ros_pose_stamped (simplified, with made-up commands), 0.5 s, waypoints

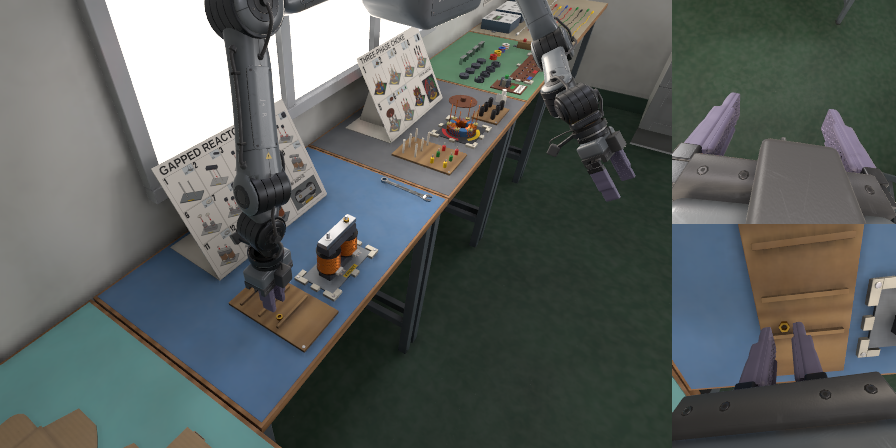R 142 -679 65, 0 1 -100, -22 98 1, 22. L 563 0 209, 71 1 -71, 0 -100 0, 94. Base. Camera 647 -1016 799, -52 54 -66, 73 68 -1
right_pose: {position: {x: 0.1421, y: -0.6787, z: 0.0649}, orientation: {x: -0.110, y: 0.994, z: 0.004, w: 0.000}}
right_gripper: {position: 0.0215}
left_pose: {position: {x: 0.5626, y: -0.0003, z: 0.2091}, orientation: {x: -0.924, y: 0.000, z: -0.382, w: 0.003}}
left_gripper: {position: 0.0940}
base: {forward: 0.0000, left: 0.0000, turn_left: 0.000}

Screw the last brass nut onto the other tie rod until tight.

right_pose: {position: {x: 0.1422, y: -0.6792, z: 0.0258}, orientation: {x: -0.110, y: 0.994, z: 0.000, w: 0.000}}
left_pose: {position: {x: 0.5626, y: -0.0005, z: 0.2091}, orientation: {x: -0.924, y: 0.000, z: -0.382, w: 0.003}}
